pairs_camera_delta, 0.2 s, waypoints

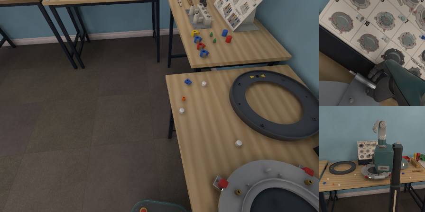R 621 337 452, 15 52 84, 98 -19 -6, 22, tips 14 30 124, 23 68 126, 6 66 125, -10 43 56, -23 42 52. Base. Camera 1441, 0 -57 -82

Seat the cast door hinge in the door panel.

position x=+2 y=+0 z=+0 grip=+3 thumb thumb_x=+0 thumb_y=-1 thumb_z=+0 index index_x=+0 index_y=-2 index_z=+0 middle middle_x=+0 middle_y=+7 middle_z=+1 ring ring_x=+0 ring_y=+0 ring_z=+0 little little_x=+0 little_y=+0 little_z=+0 | base forward=+0 left=+0 turn_left=+0.0
